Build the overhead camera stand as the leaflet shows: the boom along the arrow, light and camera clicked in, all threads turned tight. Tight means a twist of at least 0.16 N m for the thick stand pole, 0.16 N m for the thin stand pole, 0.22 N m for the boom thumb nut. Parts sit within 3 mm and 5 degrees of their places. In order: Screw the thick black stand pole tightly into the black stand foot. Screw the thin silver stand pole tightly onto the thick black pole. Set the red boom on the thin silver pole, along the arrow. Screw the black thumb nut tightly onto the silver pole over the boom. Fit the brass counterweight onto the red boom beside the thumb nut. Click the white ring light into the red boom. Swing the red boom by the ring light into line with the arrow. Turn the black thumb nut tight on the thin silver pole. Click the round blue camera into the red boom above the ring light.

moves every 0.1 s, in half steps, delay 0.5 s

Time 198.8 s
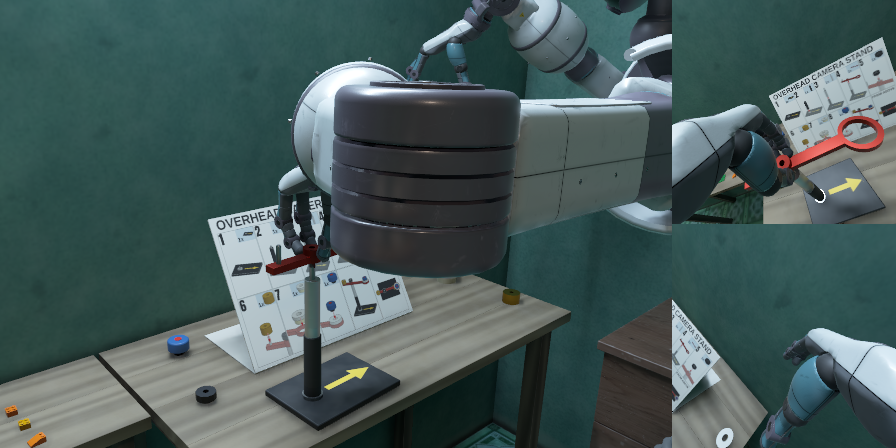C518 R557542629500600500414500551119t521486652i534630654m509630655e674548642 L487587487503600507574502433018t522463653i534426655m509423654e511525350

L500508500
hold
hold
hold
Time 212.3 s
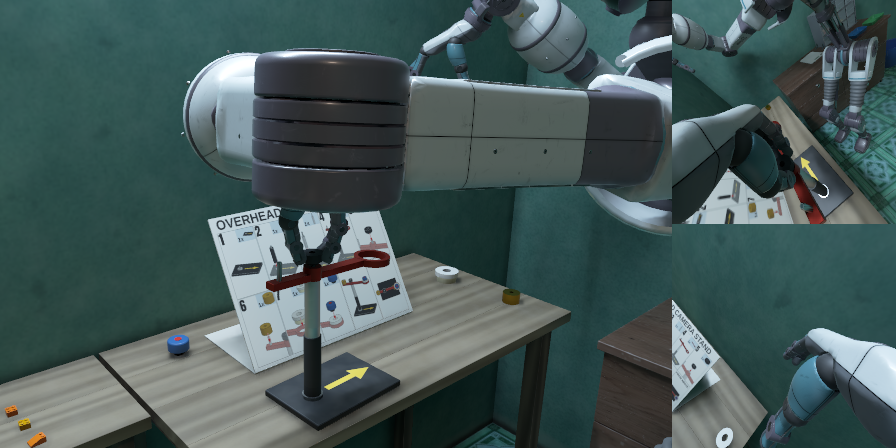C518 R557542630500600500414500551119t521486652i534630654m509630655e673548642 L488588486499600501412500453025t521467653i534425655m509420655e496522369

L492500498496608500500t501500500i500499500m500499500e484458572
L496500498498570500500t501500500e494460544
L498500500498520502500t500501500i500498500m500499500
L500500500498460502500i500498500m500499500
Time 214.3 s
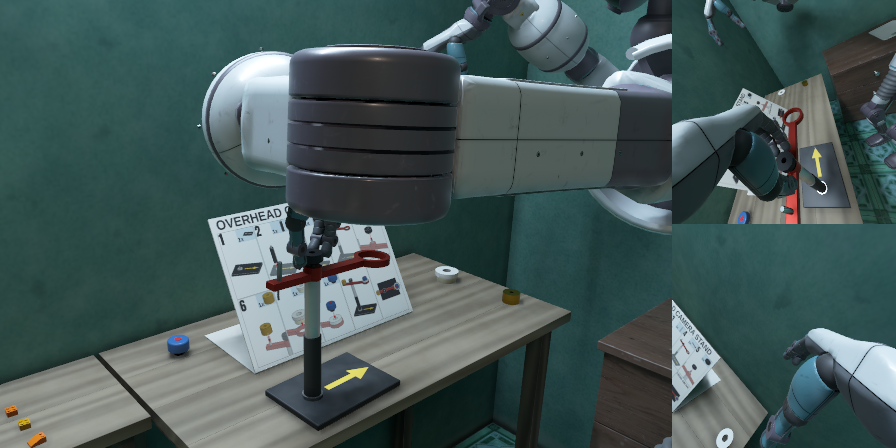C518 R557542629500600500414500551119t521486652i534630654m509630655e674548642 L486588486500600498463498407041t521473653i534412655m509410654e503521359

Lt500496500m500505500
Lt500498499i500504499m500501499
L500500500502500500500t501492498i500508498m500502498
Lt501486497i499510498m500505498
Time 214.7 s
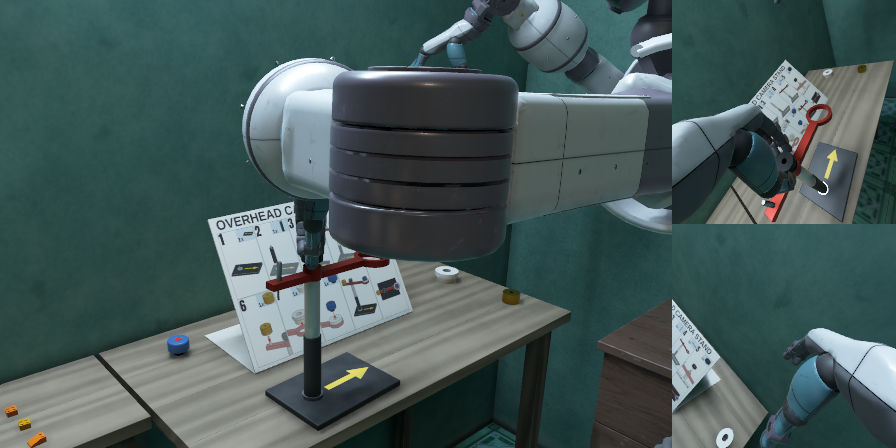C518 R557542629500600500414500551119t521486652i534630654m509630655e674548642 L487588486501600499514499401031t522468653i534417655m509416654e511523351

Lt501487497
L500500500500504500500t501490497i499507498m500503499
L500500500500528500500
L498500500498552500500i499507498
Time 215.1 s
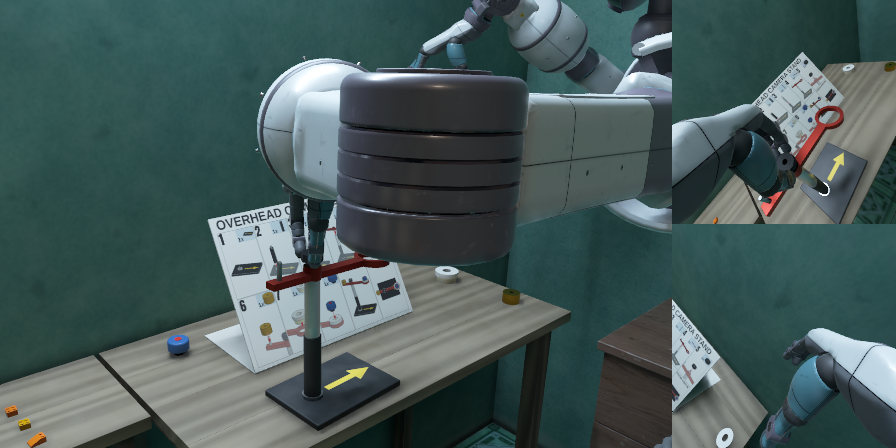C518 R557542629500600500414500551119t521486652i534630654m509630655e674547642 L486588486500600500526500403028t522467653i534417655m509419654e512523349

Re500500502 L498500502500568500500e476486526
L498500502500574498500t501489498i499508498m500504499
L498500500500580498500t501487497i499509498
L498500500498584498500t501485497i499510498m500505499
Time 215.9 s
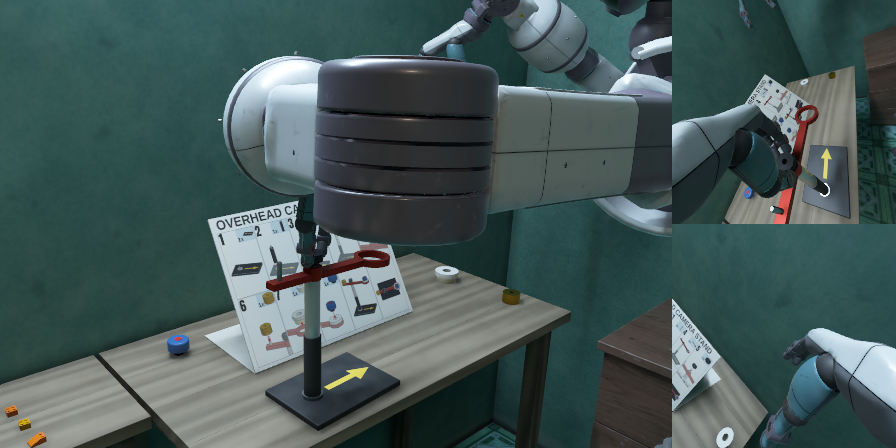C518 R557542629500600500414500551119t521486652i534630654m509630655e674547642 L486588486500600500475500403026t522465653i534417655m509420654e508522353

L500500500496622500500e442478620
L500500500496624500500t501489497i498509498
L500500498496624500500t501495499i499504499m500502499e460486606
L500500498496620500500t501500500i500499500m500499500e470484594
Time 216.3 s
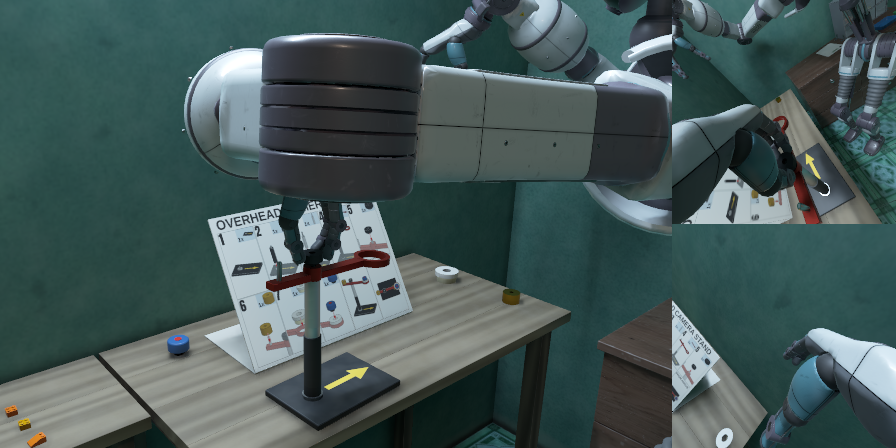C518 R557542629500600500414500551119t521486652i534630654m509630655e674547642 L486588486499600501420500440026t522464653i534417655m509420654e498519367

L498500500496582502500t501500500
Lt501501500i500499500
L498500496498468502500m500499500
L498500494500414500500t500503500i500498500m500498500e516508446
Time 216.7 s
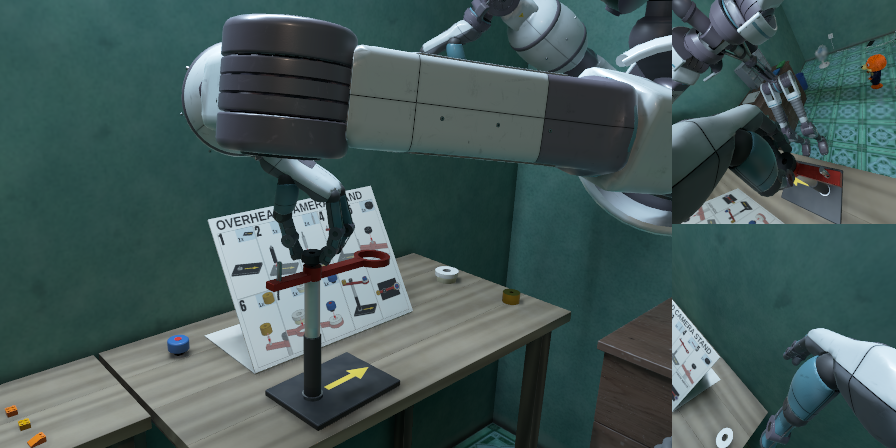C518 R557542630500600500414500551119t521486652i534630654m509630655e673548642 L487588487500600502403500523026t521465653i534417655m509420654e486517389

L498502496500384500500t500507500i500495500m500494500
L498500496500376500500t501510500i500493500m500491500e538512398
L500498498502374500500t501507500m500492500
L502496498502374500500t500503500i499498499m500497500e560514376
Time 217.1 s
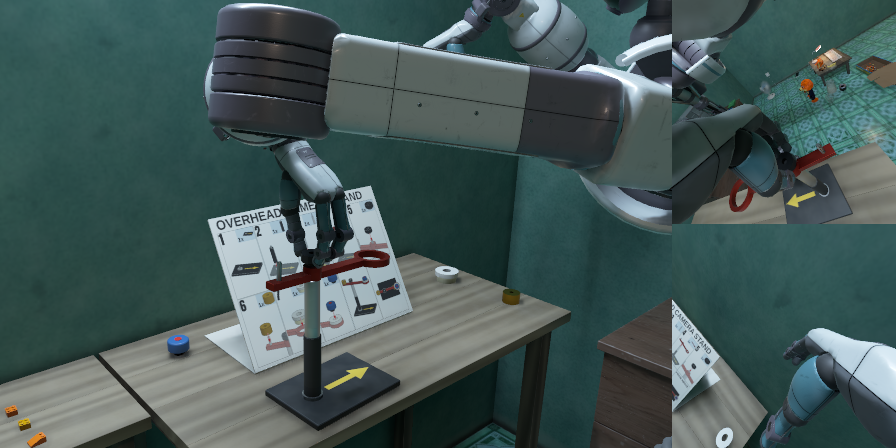C518 R557542630500600500414500551119t521486652i534630654m509630655e673548642 L487588487500600500423500564029t521466653i534415655m509418654e482515402

L502500498502378500500
L500498500504382500500t500498500i500502500e568514390
L500498500504392500500t500494500i500504500m500503500
L502498500504404500500i500505500m500505500
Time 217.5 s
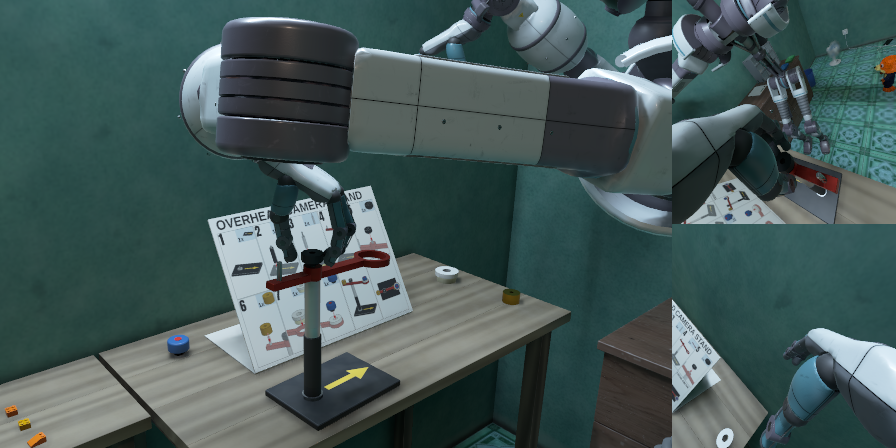C518 R557542629500600500414500551119t521486652i534630654m509630655e673548642 L486588486499600499400499490044t521474653i534409655m509410654e487517388

L504498500504414500500t500495500i500505500e550514436
L502498502504420502500t500496500i500505500m500505500
L502498502504424502500t500496500i500505500m500505500
L502500502504428502500t500496500i500505500m500505500
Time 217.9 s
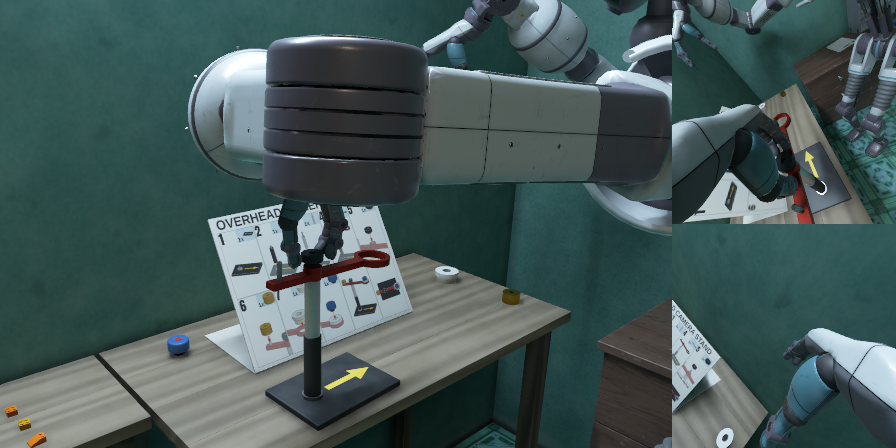C518 R557542629500600500414500551119t521486652i534630654m509630655e674548642 L486588486500600498440498420045t521475653i534409655m509409654e499520366

L500498502504446502500t500496500i500499500m500505500
Lt500501500i500501500m500501500
L498498500502492500500t501494499i499505499m500501499
Lt501489497i499507498m500503498
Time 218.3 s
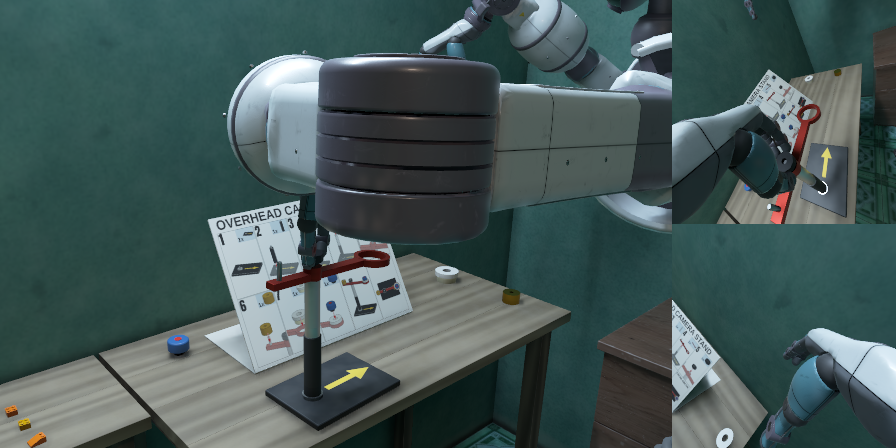C518 R557542629500600500414500551119t521486652i534630654m509630655e674547642 L487588486500600498495498400033t522468653i534416655m509415654e509522353

Lt501492498i499504499m500502499
Li499504499
Re500500502 L500500500500518500500t501491498i499506499m500503499e496492504
L498500500500542500500t501490498
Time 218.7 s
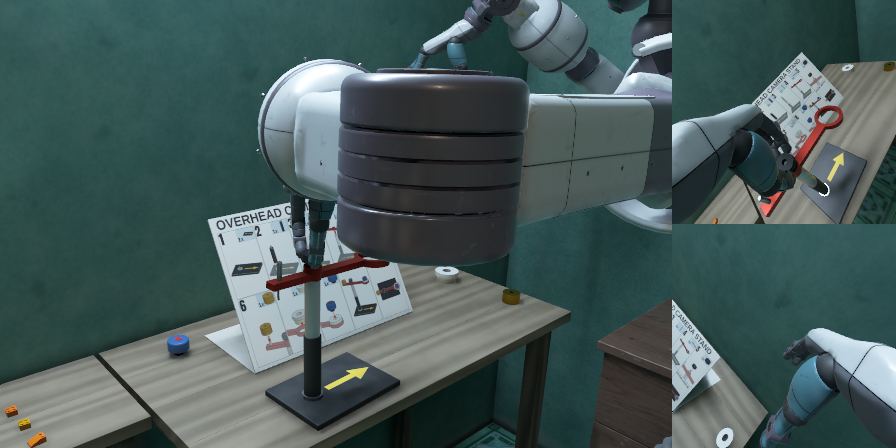C518 R557542629500600500414500551119t521486652i534630654m509630655e674547642 L487588486500600500525500403030t521467653i534417655m509418655e512523349

L498498502500562500500t501489497i499507498m500504499
L498500502500570498500t501488497i499508498
L498500502498578498500t501486497i499509498m499505499
L498500502498582498500t501484496i499510498m499506498e456482554
Re498506500 L498500502498590498500t501485496
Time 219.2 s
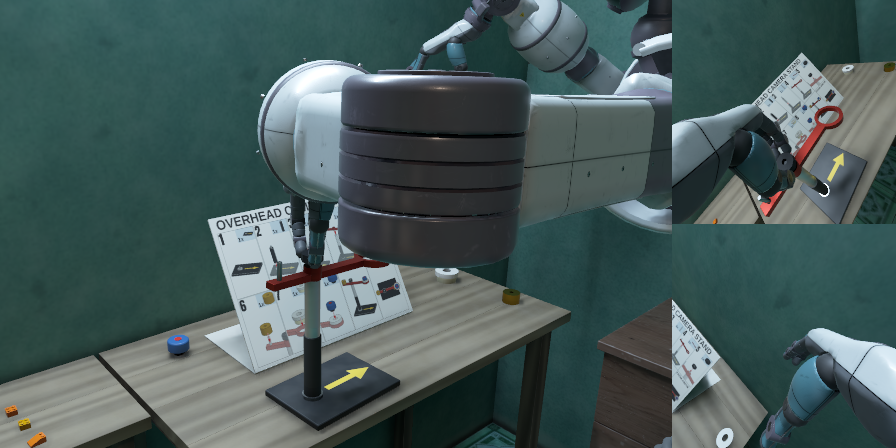C518 R557542629500600500414500551119t521486652i534630654m509630655e674547642 L487588486500600500522500402027t521465653i534417655m509419654e512523349

L498500502500600498500
L498500502498610498500e434484602
L498500502498616500500
L500500504498620500500e438478622
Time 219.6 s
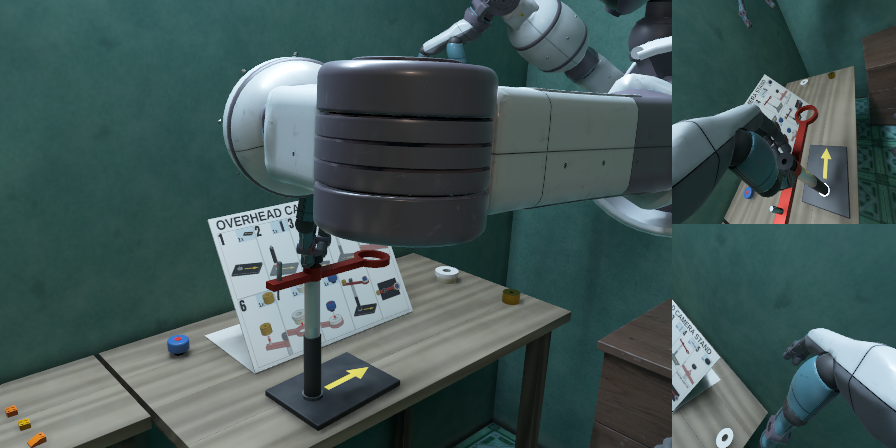C518 R557542629500600500414500551119t521486652i534630654m509630655e674547642 L486588486500600500475500403026t522465653i534417655m509420654e507522355

L500500502496622500500
L500500502496624500500t501492498i499506498m500503499e456478612
L500500502496624500500t500499500i500501500m500501500
L498498500496602502500t500501500i500499500m500499500e476486580
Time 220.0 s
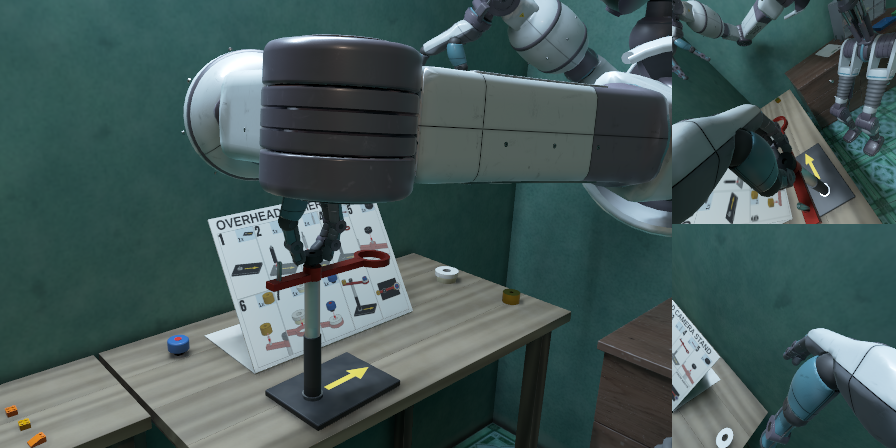C518 R557542629500600500414500551119t521486652i534630654m509630655e673548642 L486588486500600501419500441025t521464653i534417655m508420654e496519370

L498500500496556502500
L498500498498496502500t500501500i500499500m500499500
L498500498498436502500t500501500m500499500e512500460
L498502496500394502500t500504500i500496500m500496500
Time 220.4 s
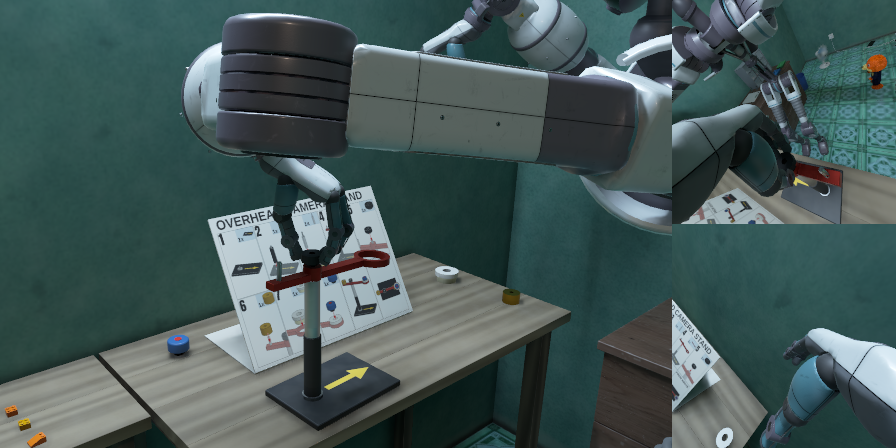C518 R557542630500600500414500551119t521486652i534630654m509630655e674548642 L487588487500600502403500522026t521464653i534417655m508420654e486516392

L500500496500378500500t500508500i500493499m500491499e534512404
L502502496500376500500t500509500m501490499
L502500496502376500500t500506500i500497499m501494500e554516384
L502502496502378500500m500499501
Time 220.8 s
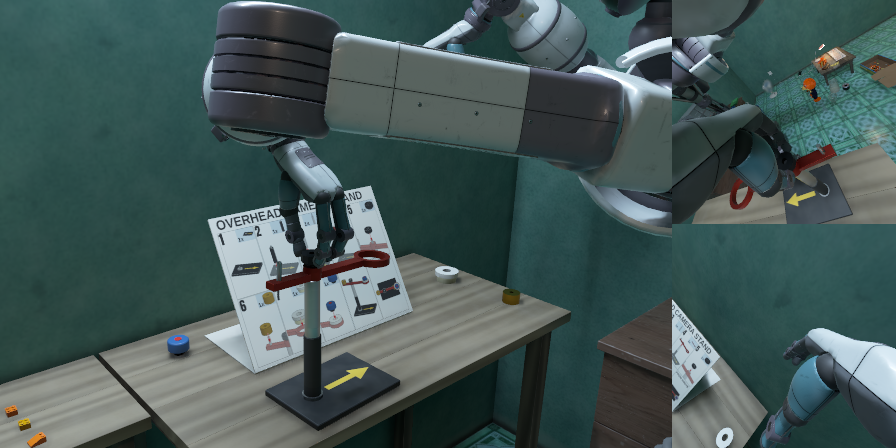C518 R557542630500600500414500551119t521486652i534630654m509630655e673548642 L487588487500600500420500560029t521466653i534415655m508418654e483514401

L500498498504382500500i500501500m500502501e566516388
L502498500504390500500t500496500i500502500
L502498500504400500500t500495500i500504500m500504500
L502500500504410500500i500504500m500505500e554516432
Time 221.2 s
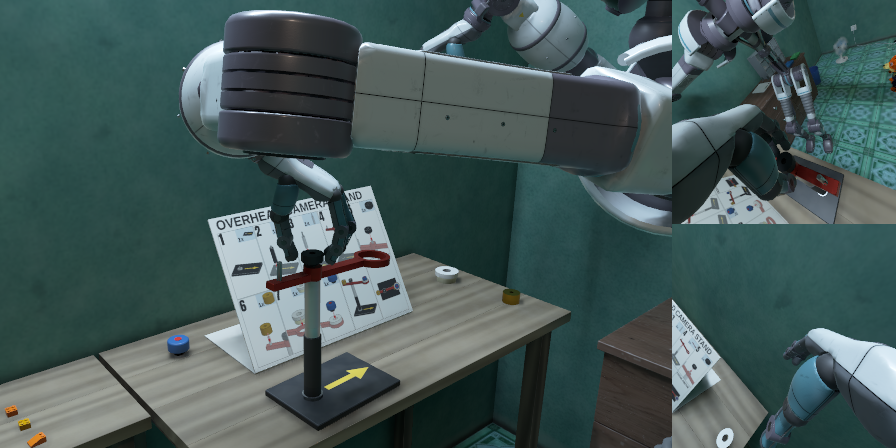C518 R557542629500600500414500551119t521486652i534630654m509630655e674548642 L486588487499600499401499486044t521473653i534409655m509409654e489516384

L502500500504418502500t500496500i500504500m500505500
L502498500502424502500t500497500i500504500m500505500
L504504500502428500500t500497500i500504500m500505500
L500500502502442502500t500497500i500504500m500505500
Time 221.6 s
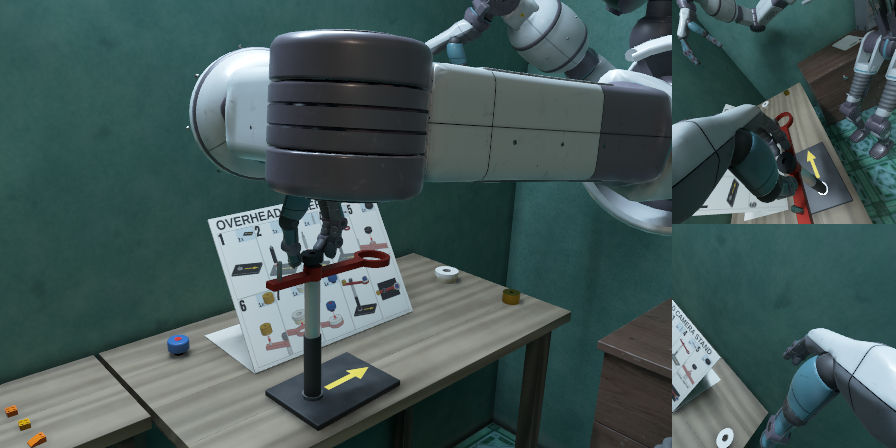C518 R557542629500600500414500551119t521486652i534630654m509630655e674548642 L486588486500600499443499418046t521475653i534409654m509409655e501519363

L500498502502468502500t500496500i500504500m500505500
Lt500501500i500504500m500505500
L502500502502498500500i500504500m500505500
Lt501496499i499500500m500501499
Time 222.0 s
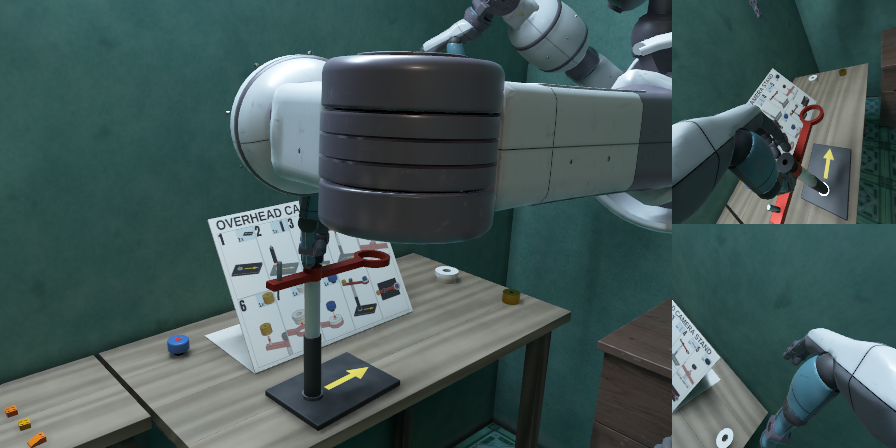C518 R557542629500600500414500551119t521486652i534630654m509630655e674547642 L487588486500600499499499400035t521469653i534414654m509414655e510522352

Lt502488498i499502499m500502498
Re500500502 L500500498500510500500t502482496i499504498m500505497e498492502
L500500500498534500500t502482496i499506498m500507497
L500500504498556500500i499507498
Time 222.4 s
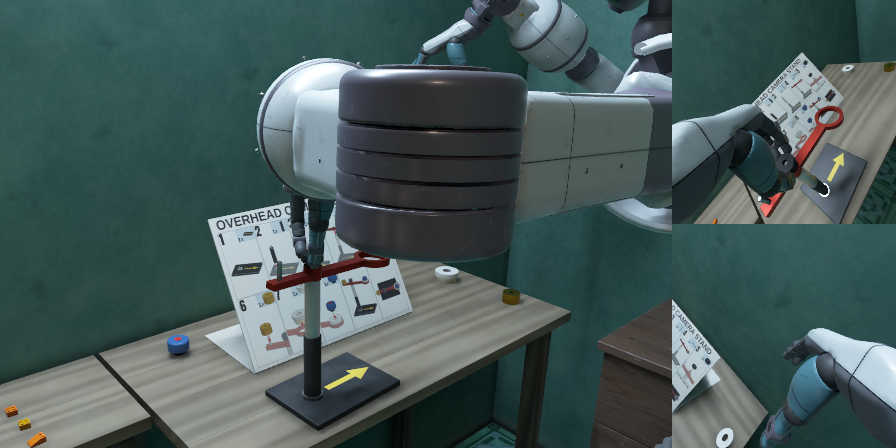C518 R557542629500600500414500551119t521486652i534630654m509630655e674547642 L487588486500600500525500403029t521468653i534418654m509420655e512523349

L500500506500568500500i499508498
L502500504500574498500
L502500502500580498500e460484550
Re496508500 L502500504500590498500
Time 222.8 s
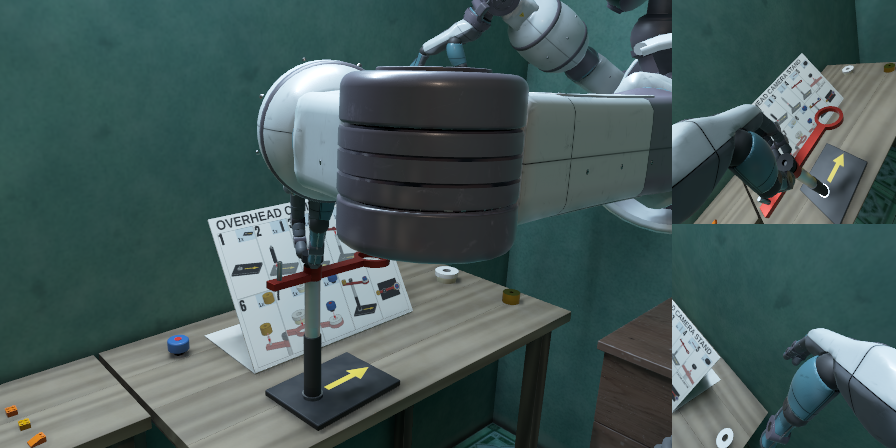C518 R557542629500600500414500551119t521486652i534630654m509630655e674547642 L487588486500600501523501403026t521466653i534419654m509421654e512523349

L504500504498598498500
L504500502498606498500e438486592
L504500502498614498500
L506500502498620498500e438482616
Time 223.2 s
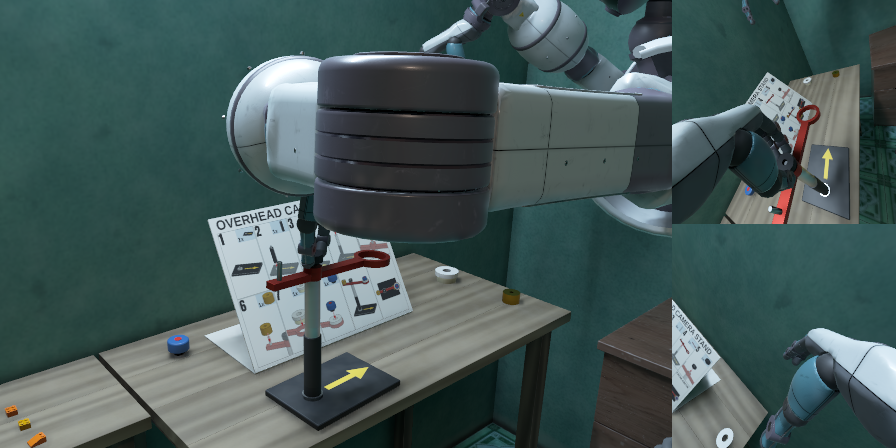C518 R557542629500600500414500551119t521486652i534630654m509630655e674547642 L487588486499600500479500402026t521466653i534419654m509421654e508521354

L506500500496622500500
L506500498496622500500t501489498i499504499m499504499e454482614
L504500498496622500500t500497500i500501500m500501500e464478604
L504498498496608500500t500501500i500499500m500499500
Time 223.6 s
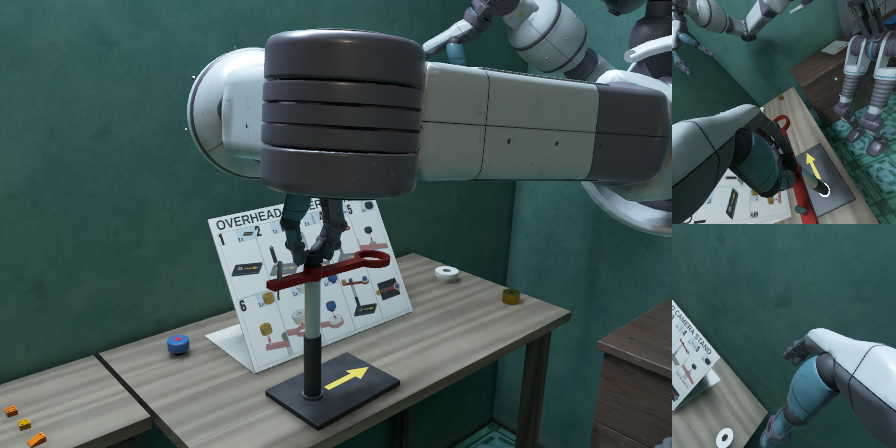C518 R557542629500600500414500551119t521486652i534630654m509630655e673548642 L487588487499600501422500437026t521466653i534419654m509422654e497518369

L504500498496566502500
L502500498496510502500i500499500m500498500
L498502496498446502500t499500500i500499500e510500468
L496502496498400500500t499502499i500496500m500496500
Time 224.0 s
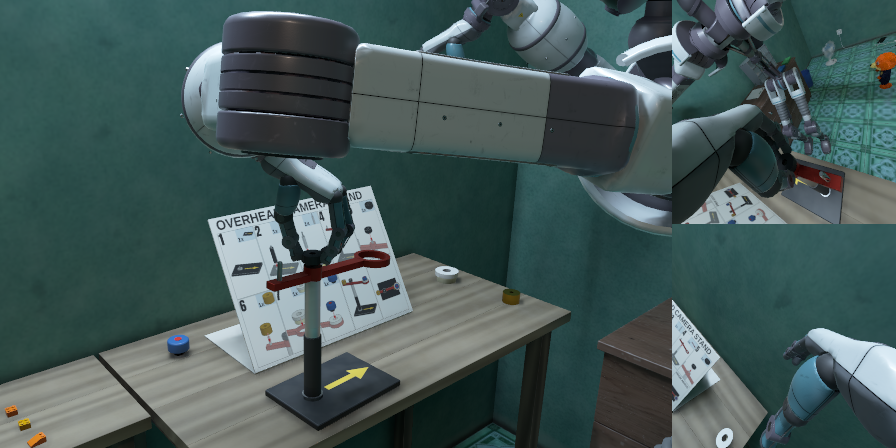C518 R557542630500600500414500551119t521486652i534630654m509630655e673548642 L487589487500600502401500517026t521466653i533419654m509422654e486515390

L496500496500380500500t500506499i500492500m500491500e532514408
L498502494500378500500t501508499i500492500m500490500
L498498496502376502500t501505500i500495500e554514382
L498500496502378500500t501501500
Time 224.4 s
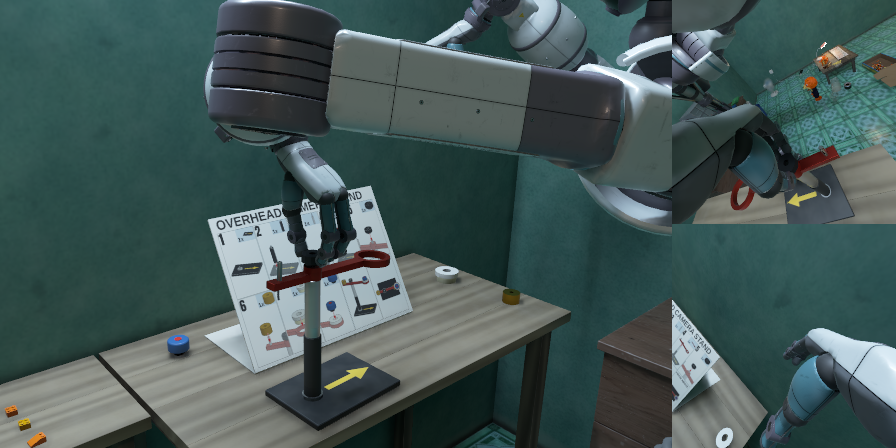C518 R557542630500600500414500551119t521486652i534630654m509630655e673548642 L488588487500600501420500560030t522469654i534418654m509421654e483514400

L500498498504384500500e564514388
L502500498504390500500t500497500i500501500m500502500
L502498500504400502500t500495500i500504500m500505500
L502500500502408502500
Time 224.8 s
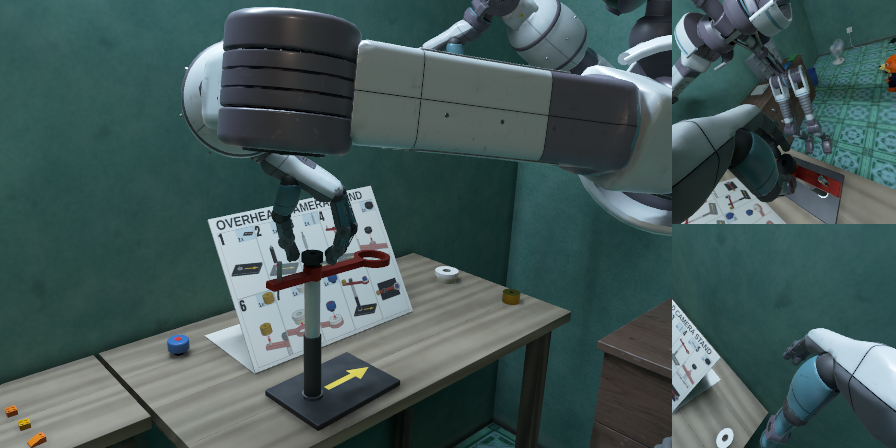C518 R557542629500600500414500551119t521486652i534630654m509630655e674548642 L487589487500600499401499489043t521475653i534411654m509412654e489516384

L500500500502418502500i500504500m500505500e548510444
L500500500504424500500t500497500i500504500m500505500
L502498502504428502500m500505500
L502500502502438502500t500497500i500504500m500499500
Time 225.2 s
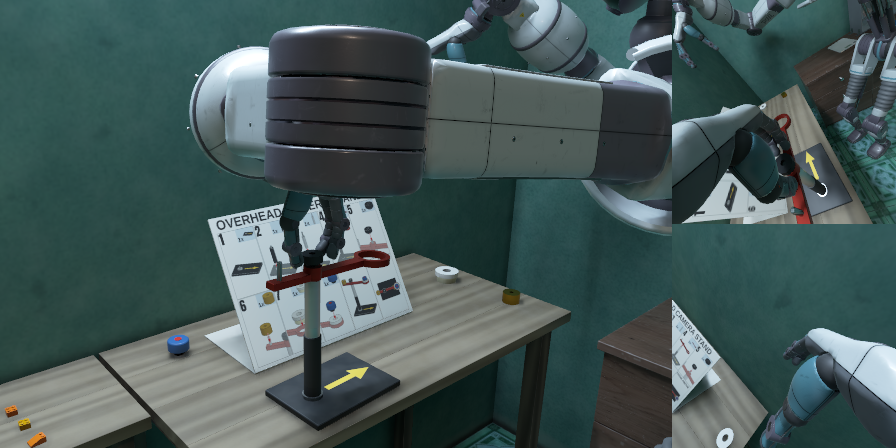C518 R557542629500600500414500551119t521486652i534630654m509630655e674548642 L487588486500600499441499419046t521475653i534409654m509409654e501519363

L502500500502462502500t500497501i500504501m500498500
hold
Lt500496500i500505500
L498500500t500497499i500502499m500502499
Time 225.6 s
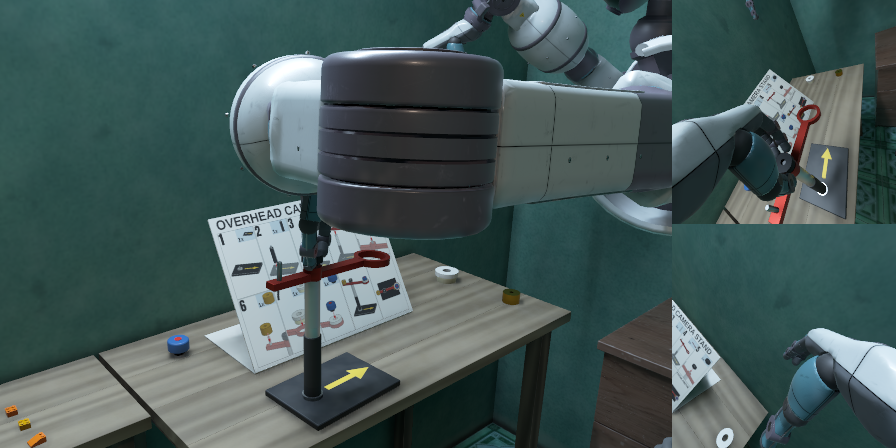C518 R557542629500600500414500551119t521486652i534630654m509630655e673548642 L487588486500600499496499400036t522471653i534414654m509416654e510521352

Lt500493498i499504498m500504499
Lt501489497i499506498m500506498
L500500500500516500500t501489497
L500500498498542500500e492492510
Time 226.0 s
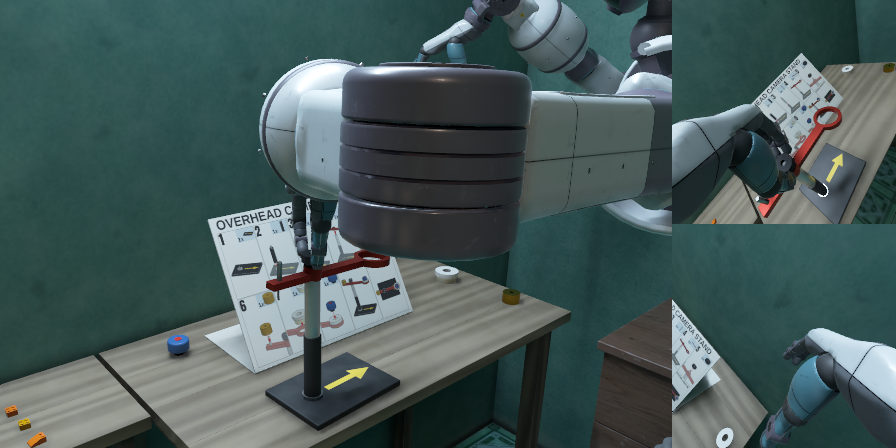C518 R557542629500600500414500551119t521486652i534630654m509630655e673548642 L488588486500600500525500403031t521468654i534418655m509415655e512523349

L498500498498562500500t500489498i499507498m500505499
L498500500500570498500
L498500498500574498500t500488497i499508498e468486540
L498500498500580498500t501486496i499509498m499506498
L498500498498590498500t501485496
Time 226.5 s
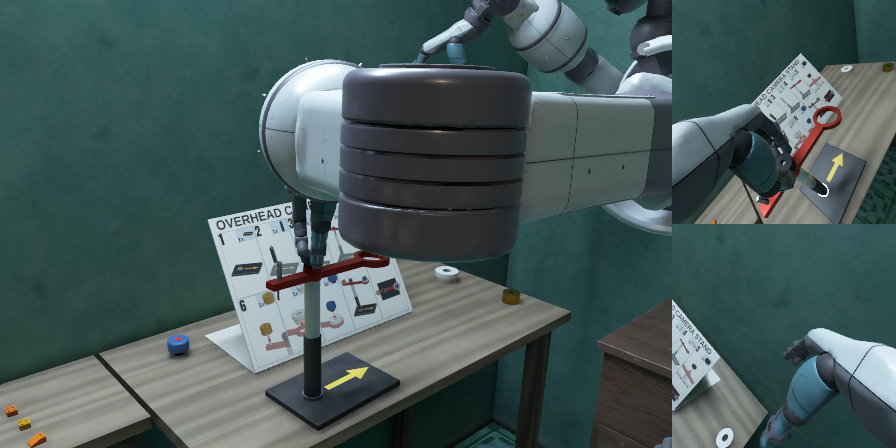C518 R557542629500600500414500551119t521486652i534630654m509630655e673548642 L487588486500600500522500402028t522466653i534419655m509418654e512523349

L496500498498598498500e440482582
L496500498498608498500
L496500498498616500500e436478608
L496500498498620500500
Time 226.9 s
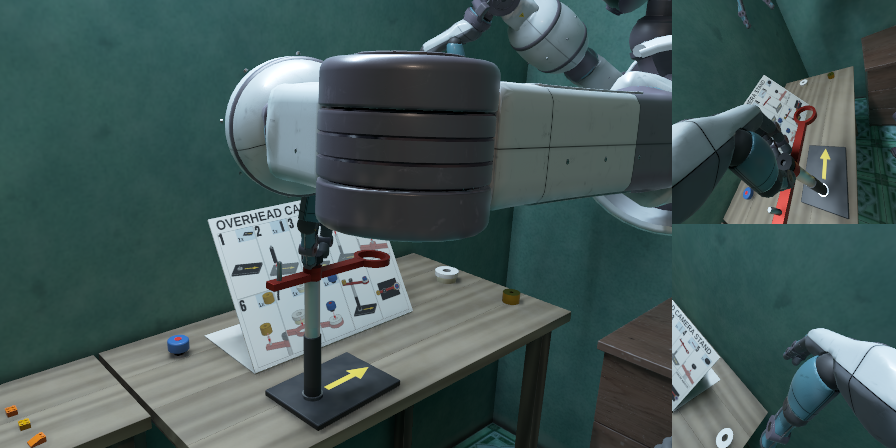C518 R557542630500600500414500551119t521486652i534630654m509630655e673548642 L487588486500600500475500403027t522466653i534419654m509418654e508521354

L494500500496622500500e446478616
L494500500496622500500t500493499i499505499m500504499e454480614
L496500500496622502500t501500500i500501500m500501500e464480606
L496500500496600502500t501501500i500499500m501500500
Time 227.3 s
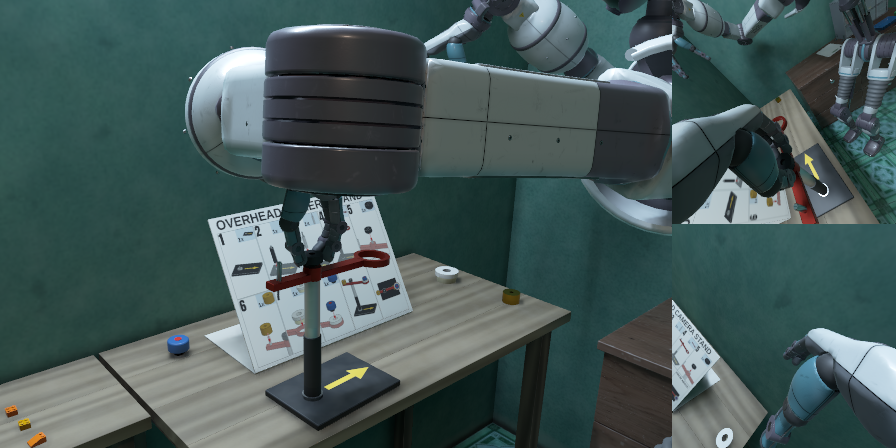C518 R557542630500600500414500551119t521486652i534630654m509630655e673548642 L487588486500600501420500440026t522464653i534418655m508418654e497518369

L496500498496554502500m500499500
L498502496496494502500t500501500i500499500e500494502
L498500498498434502500t500501500i500498500m500499500
L500500498500396502500t500504500i500495500m500496500e522510430
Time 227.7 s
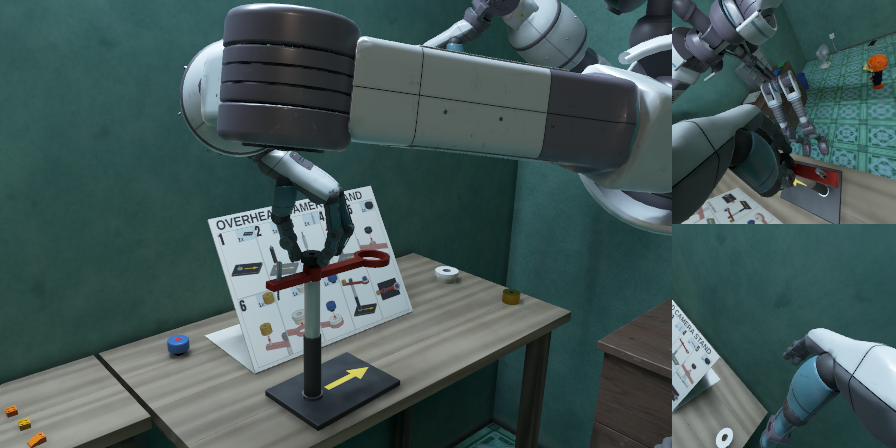C518 R557542630500600500414500551119t521486652i534630654m509630655e673548642 L486589486501600502402500522026t521464653i534419655m508417654e486514391

L502500500502378500500t500508500i500491500m501492499e534516404
L504500500502376500500i499493500m501492499e544514392
L502496502502376500500t500505500m501495500
L504500500502378500500m500501500e560518384
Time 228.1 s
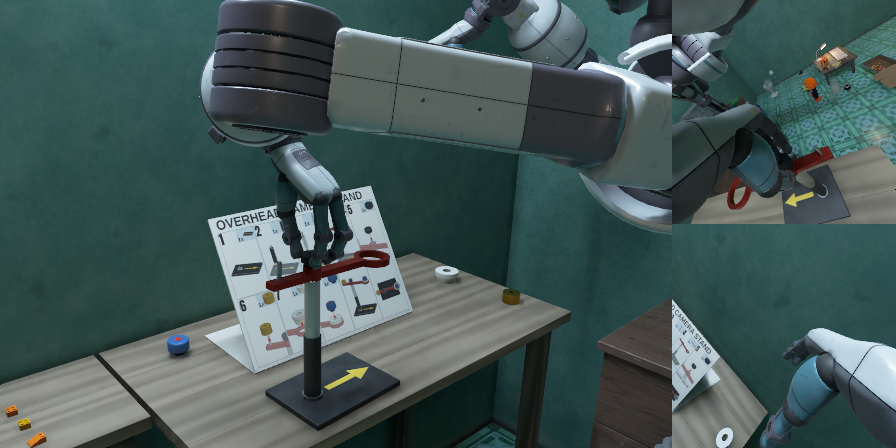C518 R557542630500600500414500551119t521486652i534630654m509630655e673548642 L486589486500600500419500559030t522466653i534418655m508415655e483513400

L502500500504382500500
L502498500504390500500t500497500i500504499m500502500e564518400
L502498500504400500500t500495500i500506499m500504500
L502496502504408500500i500505500e556512432
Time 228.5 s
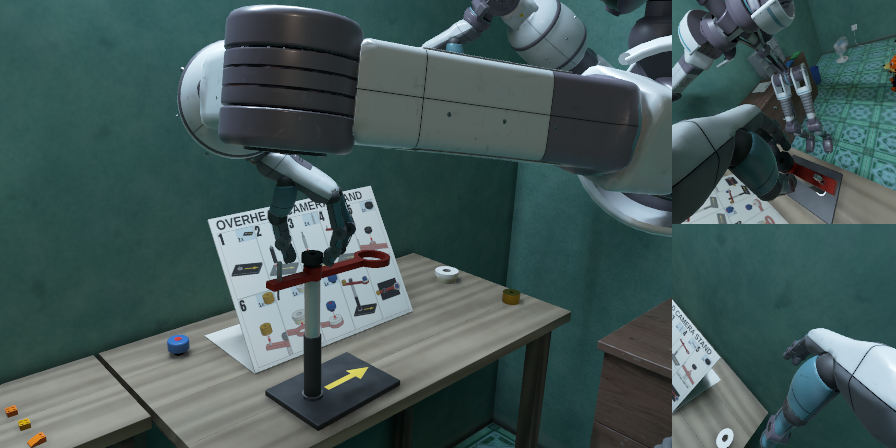C518 R557542629500600500414500551119t521486652i534630654m509630655e673548642 L486589486499600499401499485044t521473653i534410655m509407654e489515384

L504500502504416500500t500497500i500504500m500504500
L502496502504422502500t500497500i500499500m500504500
L502498502504428502500i500498500m500504500
L500496502504440502500t500497500m500504500
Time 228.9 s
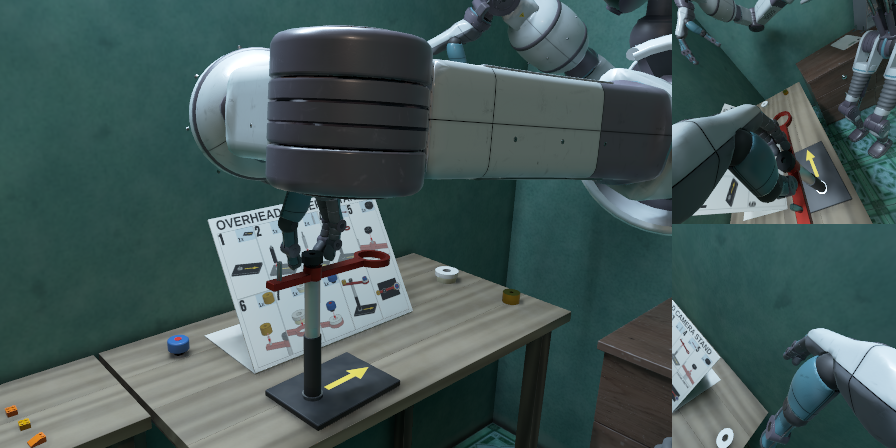C518 R557542629500600500414500551119t521486652i534630654m509630655e674548642 L486589486500600498443498418045t521474653i534410655m509408654e501519363

L502498502504466500500t500497500m500504500
Lt500497500m500504500
Lt500502500m500504500
Lm500504500
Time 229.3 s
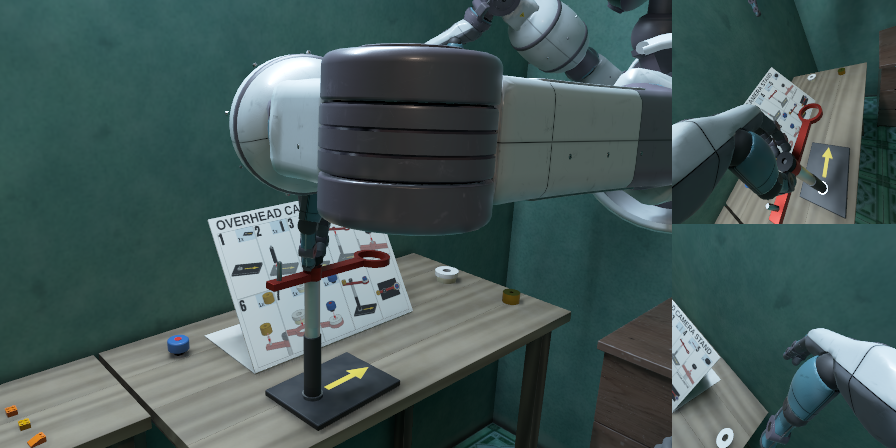C518 R557542630500600500414500551119t521486652i534630654m509630655e674547642 L486589486500600498499498400036t522469653i534414654m509413654e510521352

Lm500504500
L500500500500510500500t500499500m500499500
L500500500500532500500t501494499i500502499m500501499
L498502502500554500500t501492499i500503500m500502499
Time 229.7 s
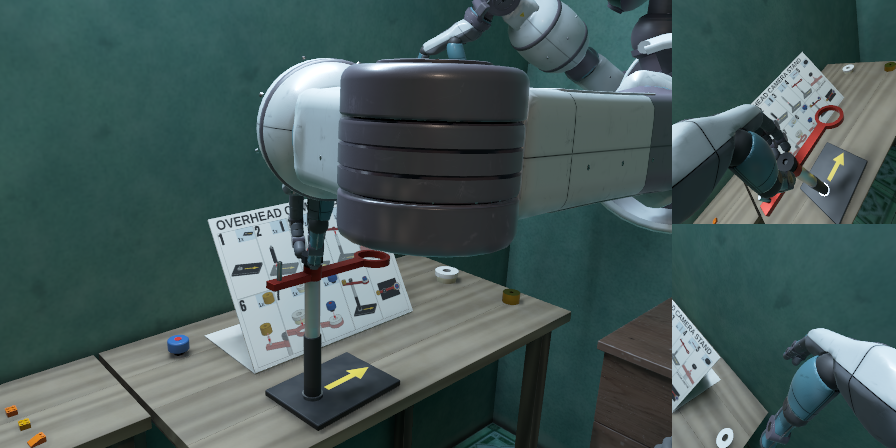C518 R557542629500600500414500551119t521486652i534630654m509630655e674547642 L487588486500600500525500403032t521467653i534412655m509418654e512522349

L496500504500568500500t501492499i500504500m500503499
L498500504500574498500t500492499i499503500m500504499
L498500506500580498500t499491498i499503499
L500500506498588498500t499490497i499504499m500505498e446484566
